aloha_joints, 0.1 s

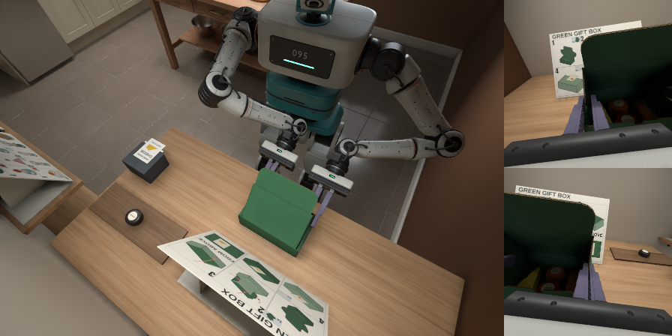R joints 86 -8 -124 106 21 -108 133, 488 27 103, 94 -10 -32, -11 -99 -1, 2. L joints 16 57 -55 132 -25 -61 81, 504 217 103, 95 -6 -32, -6 -100 1, 16. Torso joints 390. Base. Camera 824 215 850, -46 -28 -84, -47 88 -3
[0.286, 1.001, -0.953, 2.312, -0.438, -1.068, 1.419, 0.12, 1.508, -0.144, -2.162, 1.852, 0.373, -1.882, 2.326, 0.01, 0.390, 0.000, 0.000, 0.000]

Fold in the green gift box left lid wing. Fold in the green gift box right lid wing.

[0.279, 1.007, -0.951, 2.324, -0.439, -1.072, 1.423, 0.14, 1.508, -0.143, -2.159, 1.852, 0.378, -1.880, 2.324, 0.00, 0.390, 0.000, 0.000, 0.000]
